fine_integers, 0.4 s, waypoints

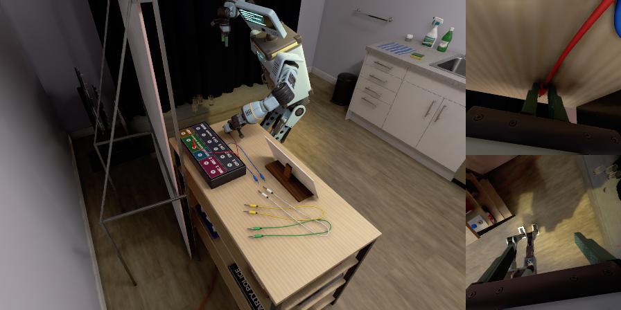R 338 -319 368, 0 0 -100, 0 -100 0, 110. L 466 328 16, 16 -62 -77, 97 24 0, 18. Base. Camera 783 1744 1086, -18 -73 -66, -97 24 0
33813,-31919,36776,31412,-1,5,11000,46626,32763,1568,15637,20016,-5560,1848,0,0,0

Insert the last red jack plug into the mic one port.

33812,-31918,36772,31412,-2,3,11000,46649,32820,1871,15637,20015,-5548,0,-9,2,-1
